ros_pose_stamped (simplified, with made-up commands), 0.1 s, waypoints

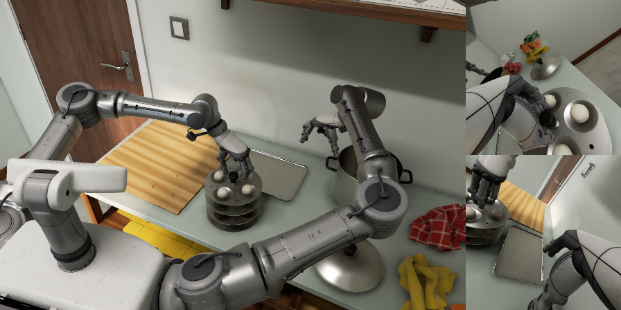R 702 -409 1048, 0 0 -100, 52 85 0, 104, tips 9 -10 133, 25 113 135, 7 113 135, -11 44 71. L 564 -159 993, -1 2 -100, 17 99 2, 38, tips 14 -24 134, 25 -78 136, 7 -78 135, -11 -44 67. Base. Camera -237 -385 1768, 74 21 -64, 27 -96 -1
right_pose: {position: {x: 0.7023, y: -0.4088, z: 1.0479}, orientation: {x: 0.271, y: 0.963, z: -0.001, w: 0.001}}
right_gripper: {position: 0.1037}
right_thumb: {thumb_x: 0.0087, thumb_y: -0.0101, thumb_z: 0.1330}
right_index: {index_x: 0.0252, index_y: 0.1128, index_z: 0.1347}
right_middle: {middle_x: 0.0067, middle_y: 0.1127, middle_z: 0.1352}
right_ring: {ring_x: -0.0108, ring_y: 0.0435, ring_z: 0.0713}
left_pose: {position: {x: 0.5638, y: -0.1589, z: 0.9932}, orientation: {x: -0.083, y: -0.996, z: -0.011, w: 0.004}}
left_gripper: {position: 0.0380}
left_thumb: {thumb_x: 0.0141, thumb_y: -0.0235, thumb_z: 0.1341}
left_index: {index_x: 0.0251, index_y: -0.0777, index_z: 0.1355}
left_middle: {middle_x: 0.0068, middle_y: -0.0778, middle_z: 0.1347}
left_ring: {ring_x: -0.0106, ring_y: -0.0438, ring_z: 0.0675}
base: {forward: 0.0000, left: 0.0000, turn_left: 0.000}

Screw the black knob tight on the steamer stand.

right_pose: {position: {x: 0.7028, y: -0.4093, z: 1.0474}, orientation: {x: 0.271, y: 0.963, z: -0.001, w: 0.001}}
right_thumb: {thumb_x: 0.0086, thumb_y: -0.0095, thumb_z: 0.1331}
right_index: {index_x: 0.0252, index_y: 0.1128, index_z: 0.1348}
right_middle: {middle_x: 0.0071, middle_y: 0.1123, middle_z: 0.1352}
right_ring: {ring_x: -0.0108, ring_y: 0.0436, ring_z: 0.0708}
left_pose: {position: {x: 0.5628, y: -0.1588, z: 0.9939}, orientation: {x: 0.029, y: -1.000, z: -0.002, w: 0.002}}
left_gripper: {position: 0.0383}
left_thumb: {thumb_x: 0.0138, thumb_y: -0.0228, thumb_z: 0.1331}
left_index: {index_x: 0.0250, index_y: -0.0782, index_z: 0.1349}
left_middle: {middle_x: 0.0070, middle_y: -0.0774, middle_z: 0.1346}
left_ring: {ring_x: -0.0106, ring_y: -0.0434, ring_z: 0.0708}
base: {forward: 0.0003, left: 0.0005, turn_left: 0.001}
